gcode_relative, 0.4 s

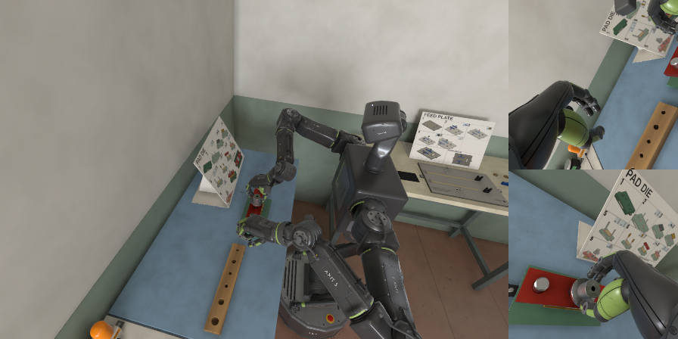R 431 29 991, -2 0 -100, 93 -36 -2, 39, tips 15 19 124, 24 73 125, 6 73 125, -10 41 60, -22 39 55. L 422 309 1102, 43 10 -90, -79 52 -32, 24, tips 15 -27 124, 24 -66 125, 6 -67 125, -10 -41 66, -21 -39 60. Base. Camera 363 719 1758, 10 -75 -66, -98 -18 6

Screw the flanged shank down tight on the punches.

T1 G91 G1 X-0.1 Y0.2 Z-0.5 A0.4 B-0.5 C45.3 S37.7
T1 M100 (thumb) 0.1 0.9 0.0
T1 M100 (ring) 0.1 -0.8 2.7
T1 M100 (little) -0.4 0.2 1.4
T2 G91 G1 X0.1 Y-0.4 Z0.1 A0.0 B0.0 C0.0 S24.0
